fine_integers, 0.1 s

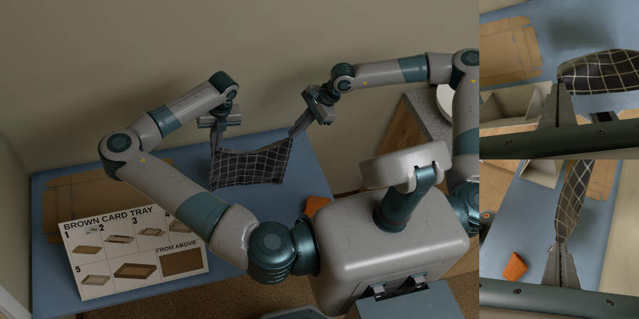R 574 -9 332, -1 47 -88, 98 16 8, 1. L 575 254 337, -2 9 -100, -3 -100 -9, 1. Base. Camera -306 437 1550, 55 -17 -82, -24 -97 4
57413,-859,33206,-17775,-21310,-5285,116,57512,25446,33670,-30477,506,301,141,0,0,0

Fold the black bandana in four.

57304,-876,33137,-17769,-21315,-5292,102,57491,25471,33648,-30519,-2568,300,11,-4,0,-2
